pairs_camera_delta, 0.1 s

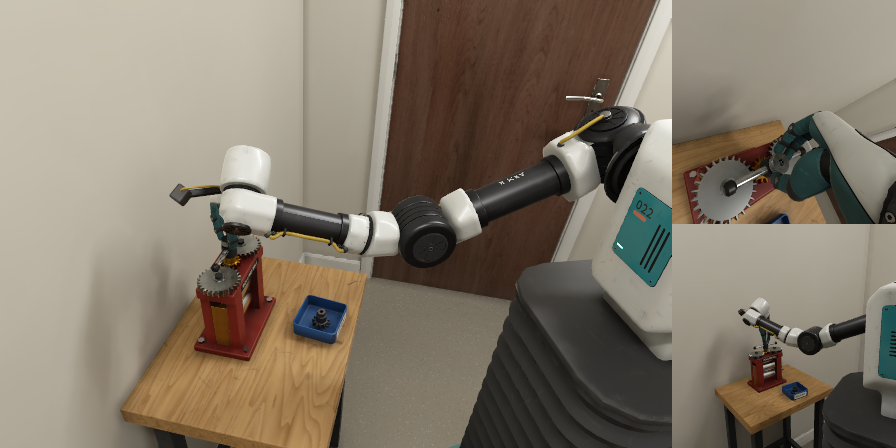R -212 28 897, -4 82 57, -47 -52 71, 21, tips 12 27 125, 24 63 125, 6 62 126, -10 43 56, -22 42 51. Base. Camera 789, 4 -82 -57

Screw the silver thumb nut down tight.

position x=+0 y=+0 z=+1 rotation rx=+0.0 ry=-0.4 rz=-0.3 grip=+4 thumb thumb_x=+0 thumb_y=-3 thumb_z=+0 index index_x=+0 index_y=+3 index_z=+0 middle middle_x=+0 middle_y=+3 middle_z=+0 ring ring_x=+0 ring_y=+0 ring_z=+0 little little_x=+1 little_y=-1 little_z=+1
